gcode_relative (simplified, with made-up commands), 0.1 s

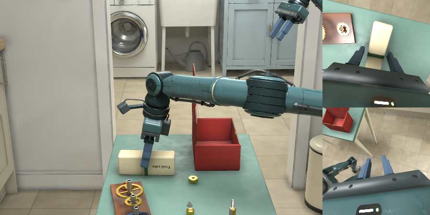R 432 -286 250, 37 50 -78, 81 -59 0, 31. L 578 395 47, 19 8 -98, 41 -91 1, 65. Base. Camera -37 1458 642, 44 -83 -35, -88 -47 -1

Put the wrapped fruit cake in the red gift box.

T2 G91 G1 X0.0 Y0.0 Z0.0 A0.0 B0.0 C0.0 S61.8
